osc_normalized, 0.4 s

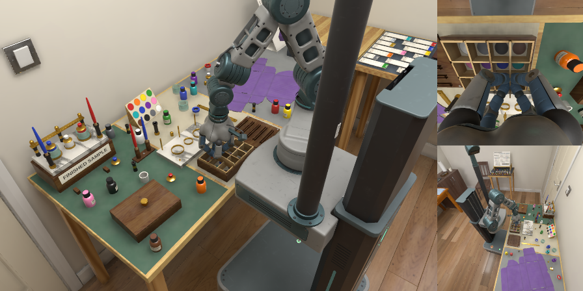R 330 80 820, 12 0 -99, 64 76 7, 2, tips 0 -11 156, 11 0 156, 0 11 156, -11 0 156. Base. Camera -266 662 1595, 53 -53 -67, -73 -68 -3

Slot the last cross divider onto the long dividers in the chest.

[-0.004, 0.003, -0.029, -0.002, 0.085, 0.001, 1.00, 0.000, 0.000, 0.000, 0.000, 0.000, 0.000, 0.000, 0.000, 0.000, 0.000, 0.000, 0.000, 0.000, 0.000, 0.000]
